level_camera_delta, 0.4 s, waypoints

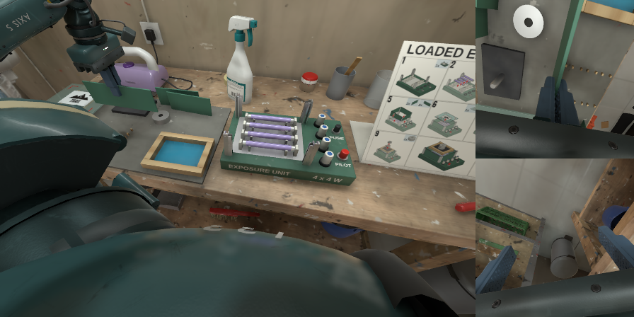R 450 263 -81, 1 100 0, -42 0 91, 110. L -325 275 471, -3 100 0, -19 0 -98, 3. Base. Head 36 50. Camera 425, 0 77 64, 100 0 0

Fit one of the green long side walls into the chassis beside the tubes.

R500500500 L648482504500499501497 B500500500 E499500
